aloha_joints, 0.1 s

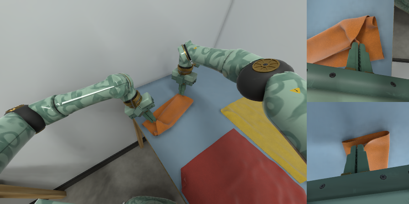R joints 103 -1 -119 35 -95 99 36, 635 -100 863, -11 -6 -99, -56 -82 11, 2. L joints 69 36 -67 110 106 -86 108, 450 39 862, -4 -53 -85, -30 82 -49, 2. Torso joints 256. Base. Head 6 49. Camera 179 8 1287, 66 6 -75, 10 -100 0
[1.196, 0.621, -1.175, 1.925, 1.845, -1.495, 1.885, 0.02, 1.800, -0.010, -2.074, 0.607, -1.657, 1.732, 0.627, 0.01, 0.256, 0.000, 0.000, 0.000, 0.098, 0.850]

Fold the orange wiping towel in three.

[1.210, 0.632, -1.192, 1.935, 1.841, -1.481, 2.048, 0.00, 1.800, -0.011, -2.075, 0.606, -1.658, 1.731, 0.627, 0.00, 0.256, 0.000, 0.000, 0.000, 0.099, 0.849]
